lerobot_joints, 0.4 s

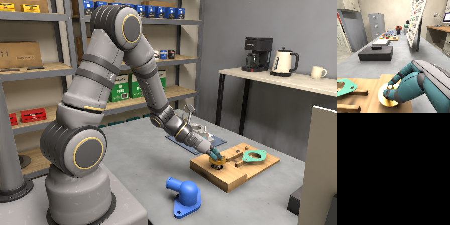R joints -13 22 5 130 96 -58 28, 467 -46 892, 72 -20 -67, -26 -97 0, 3, tips 13 26 105, 14 47 106, 5 37 57. Torso joints 513. Base. Camera -52 -458 1266, 58 74 -34, 79 -61 2
{"j1.pos": -13.1, "j2.pos": 21.9, "j3.pos": 5.0, "j4.pos": 129.6, "j5.pos": 96.1, "j6.pos": -58.3, "j7.pos": 27.5, "grip.pos": 4, "thumb_x.pos": 12.6, "thumb_y.pos": 26.4, "thumb_z.pos": 104.5, "index_x.pos": 13.7, "index_y.pos": 47.2, "index_z.pos": 106.0, "middle_x.pos": 5.3, "middle_y.pos": 36.7, "middle_z.pos": 56.5, "t1.pos": 513.4, "forward.pos": 0.0, "left.pos": 0.0, "turn_left.pos": 0.0}

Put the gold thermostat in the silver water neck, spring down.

{"j1.pos": -12.7, "j2.pos": 18.8, "j3.pos": 5.3, "j4.pos": 129.8, "j5.pos": 98.0, "j6.pos": -58.6, "j7.pos": 24.1, "grip.pos": 0, "thumb_x.pos": 13.6, "thumb_y.pos": 33.6, "thumb_z.pos": 102.7, "index_x.pos": 14.7, "index_y.pos": 40.6, "index_z.pos": 104.0, "middle_x.pos": 5.2, "middle_y.pos": 36.7, "middle_z.pos": 56.4, "t1.pos": 513.4, "forward.pos": 0.0, "left.pos": 0.0, "turn_left.pos": 0.0}
